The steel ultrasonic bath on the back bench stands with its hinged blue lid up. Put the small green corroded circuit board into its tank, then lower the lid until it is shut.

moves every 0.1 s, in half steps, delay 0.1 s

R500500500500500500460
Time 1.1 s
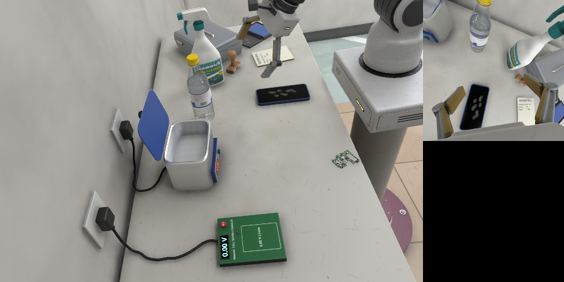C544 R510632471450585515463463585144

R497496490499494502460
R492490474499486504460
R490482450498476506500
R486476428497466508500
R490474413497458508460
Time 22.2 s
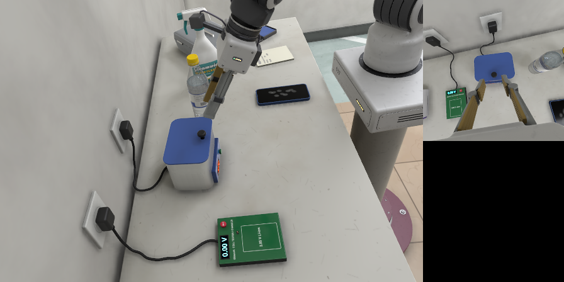C544 R482615401453588499498500600045

hold
hold
hold
hold
hold
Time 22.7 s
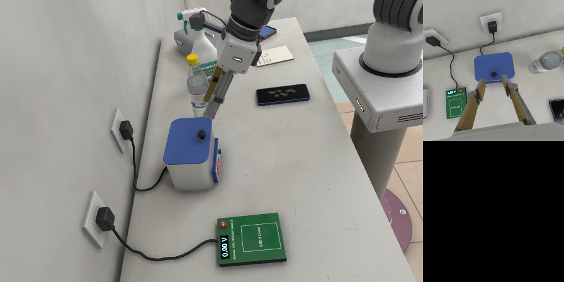C544 R482615401453588499498500600045

done
